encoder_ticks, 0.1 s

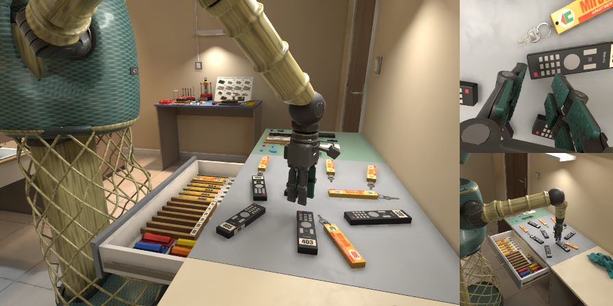R joints 111 36 31 93 -68 -45 69, 782 -317 877, 0 1 -100, -51 -86 -1, 37. Torso joints 761. Base. Camera 677 -1004 1214, -12 94 -31, 99 12 -1
3316,2453,2397,3101,1277,1539,2835,37,761,0,0,2048

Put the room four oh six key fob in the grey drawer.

3301,2458,2390,3026,1329,1524,2942,37,761,0,0,2048
